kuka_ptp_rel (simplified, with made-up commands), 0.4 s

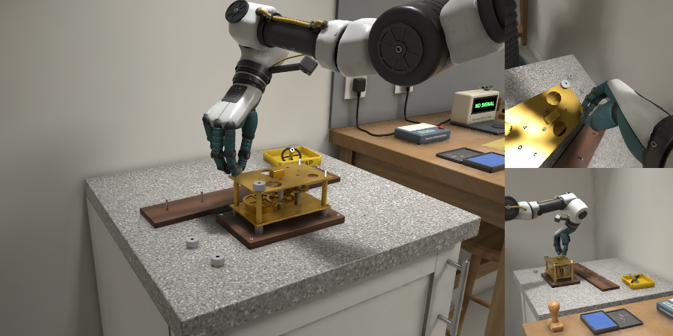R joints 59 20 38 47 -102 -92, 577 -329 979, 0 0 -100, 13 99 0, 12, tips 15 33 125, 24 62 125, 6 59 126, -10 42 57, -22 41 52. Torso joints 440. Base. Camera 200 306 1227, 45 -83 -32, -88 -48 0

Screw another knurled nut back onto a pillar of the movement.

PTP_REL {A1 -13.68, A2 2.59, A3 23.88, A4 4.33, A5 5.89, A6 25.31}
GRIP(0.6)
SET_thumb({thumb_x 1.0, thumb_y 7.5, thumb_z -3.8})
SET_index({index_x -0.2, index_y -3.5, index_z -1.9})
SET_middle({middle_x 0.0, middle_y -3.6, middle_z -2.0})
SET_ring({ring_x 0.2, ring_y 0.8, ring_z -0.9})
SET_little({little_x -0.5, little_y 1.3, little_z -1.1})
